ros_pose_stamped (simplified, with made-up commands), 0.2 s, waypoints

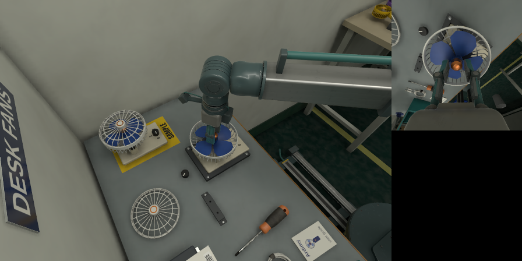R 660 659 937, 0 0 -100, 56 -83 0, 34. Base. Camera 340 892 1518, 51 -27 -82, -52 -85 -4
pose: {position: {x: 0.6600, y: 0.6590, z: 0.9368}, orientation: {x: -0.957, y: -0.290, z: 0.000, w: 0.001}}
gripper: {position: 0.0338}
base: {forward: 0.0000, left: 0.0000, turn_left: 0.000}

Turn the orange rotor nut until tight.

pose: {position: {x: 0.6601, y: 0.6588, z: 0.9366}, orientation: {x: -0.975, y: -0.222, z: 0.000, w: 0.001}}
gripper: {position: 0.0000}
base: {forward: 0.0002, left: 0.0000, turn_left: 0.000}
